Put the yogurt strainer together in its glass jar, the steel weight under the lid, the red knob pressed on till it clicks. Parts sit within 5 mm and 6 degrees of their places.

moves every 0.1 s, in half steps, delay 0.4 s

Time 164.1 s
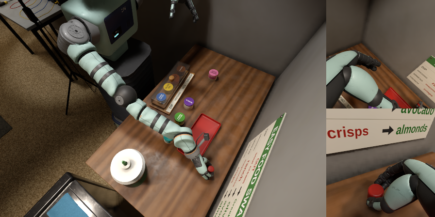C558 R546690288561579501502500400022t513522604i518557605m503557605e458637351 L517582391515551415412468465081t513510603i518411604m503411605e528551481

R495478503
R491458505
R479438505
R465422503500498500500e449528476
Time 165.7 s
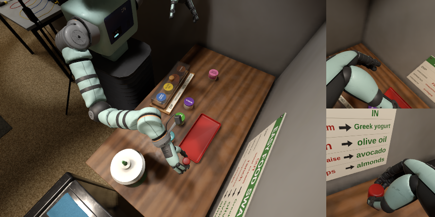C558 R511648288561580501502499400021t513523604i517557605m504557605e425651341 L517582391515551415412468465081t513510603i518411604m503411605e528551481

R397474501
R397480499502500502500
R405488500502502502500
R417494500
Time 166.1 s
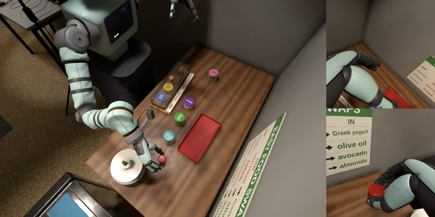C558 R492641288560580501502500400021t514523604i517557605m504557605e413652339 L517582391515551415412468465081t513510603i518411604m503411605e528551481

R437498501
R457500502
R478500501
Rt501516495
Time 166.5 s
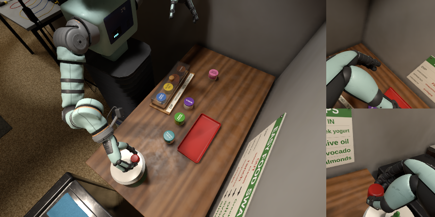C558 R470637287559581500501499400021t514523604i517557605m504557605e398653340 L517582391515551415412468465081t513510603i518411604m503411605e528551481

R500496502
hold
hold
hold
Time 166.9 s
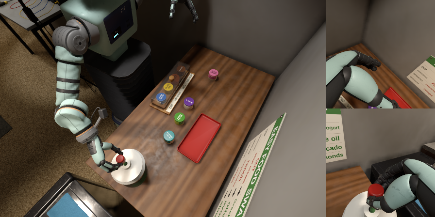C558 R460637287559581500501500400021t514523604i517557605m504557605e390654342 L517582391515551415412468465081t513510603i518411604m503411605e528552481

hold
R500498502
R502498502
hold
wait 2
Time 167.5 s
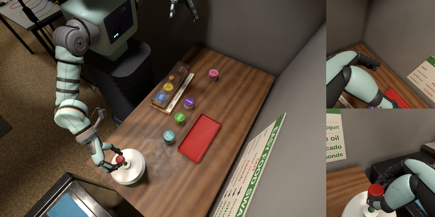C558 R460637287559581501501500400021t514523604i517557605m504557605e390654342 L517582391515551415412468465081t513510603i518411604m503411605e528551481

R497504506496500499500
R495514505494500499500
R497518504
R499518504
